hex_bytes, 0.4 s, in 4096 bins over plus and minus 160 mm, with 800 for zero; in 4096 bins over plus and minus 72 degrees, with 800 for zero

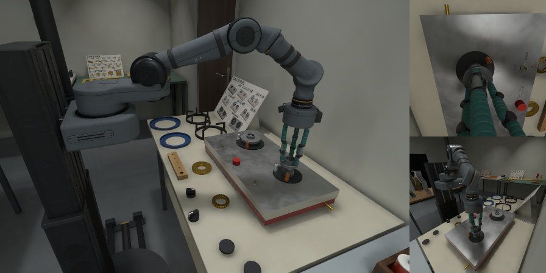R 316 437 701, 0 100 0, -47 0 -88, 38. Base. Camera 588, 0 45 89, 100 -1 0

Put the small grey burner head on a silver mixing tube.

81280181A800800800FFB800800800
